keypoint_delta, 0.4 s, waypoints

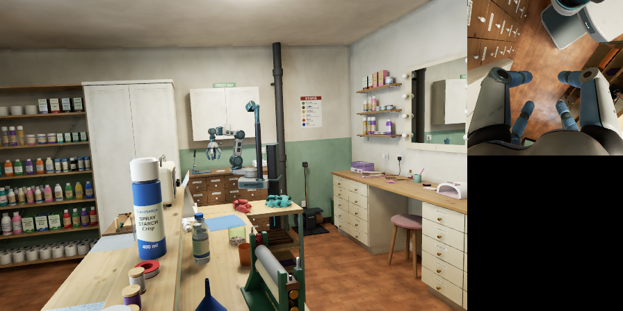R -213 277 2619, 0 100 0, -14 0 -99, 71, tips 0 -45 157, 45 0 157, 0 45 158, -45 0 158. Base. Camera 564, -1 10 99, 100 6 0

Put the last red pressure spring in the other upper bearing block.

R500500500500500504499500495t500499500i500500500m500500500r500500500 B632510585
